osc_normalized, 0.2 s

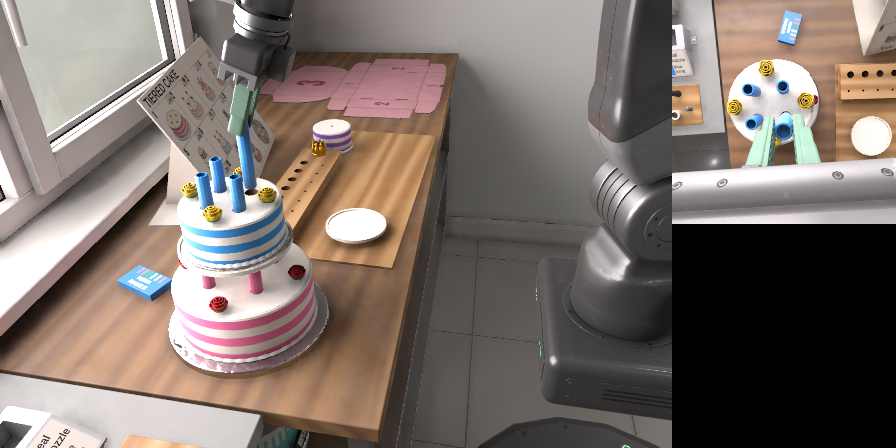R 588 71 324, 34 0 -94, 1 -100 0, 17. Base. Camera 282 734 612, 23 -81 -53, -97 -24 -6

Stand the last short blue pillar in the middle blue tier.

[0.000, 0.002, -0.080, 0.000, 0.000, 0.000, 0.80, 0.000, 0.000, 0.000]
